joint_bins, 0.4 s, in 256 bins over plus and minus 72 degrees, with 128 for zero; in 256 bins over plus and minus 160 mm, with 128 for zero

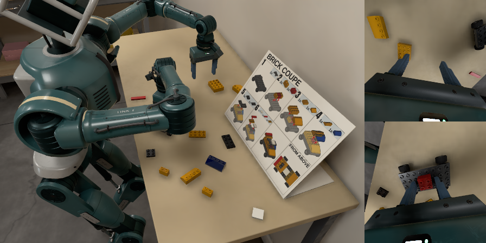R joints 94 -3 -99 101 -88 80 -48, 306 100 913, -1 0 -100, 48 88 -1, 46. L joints 99 58 -97 104 95 -90 -24, 452 282 974, 0 1 -100, -94 -35 -1, 78. Torso joints 379. Base. Camera 376 -737 1661, -1 73 -69, 100 1 -1

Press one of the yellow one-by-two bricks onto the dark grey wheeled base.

130 129 131 129 131 130 129 106 128 128 128 128 128 128 128 180 128 128 128 128
